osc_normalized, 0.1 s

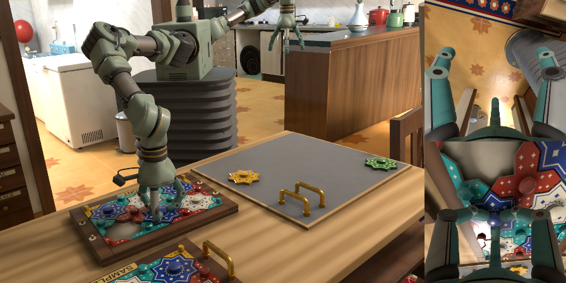R 108 -730 28, 0 0 -100, -10 99 0, 21, tips 0 -19 131, 15 8 131, -16 10 131. L 420 242 299, 0 0 -100, 0 -100 0, 142, tips 0 82 147, 71 -41 147, -71 -41 147. Base. Camera 395 -1505 507, -18 92 -34, 98 17 -6

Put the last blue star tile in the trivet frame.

[0.001, 0.000, -0.002, 0.000, 0.000, 0.000, 0.91, 0.000, 0.000, 0.000, 0.000, 0.000, 0.000, 0.000, 0.000, 0.000, 0.000, 0.000, 0.000, 0.000, 0.000, 0.000, -1.00, 0.000, 0.000, 0.000, 0.000, 0.000, 0.000, 0.000, 0.000, 0.000, 0.000, 0.000, 0.000]
